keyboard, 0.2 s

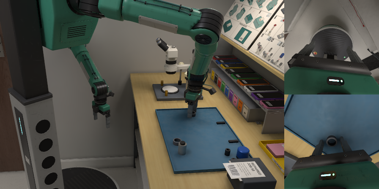R 256 672 1212, -1 100 -1, -48 -1 -88, 56. L -220 842 1399, 0 100 0, 68 0 -73, 110. Base. Camera 1494, 1 43 90, 100 -2 0

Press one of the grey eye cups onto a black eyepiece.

-
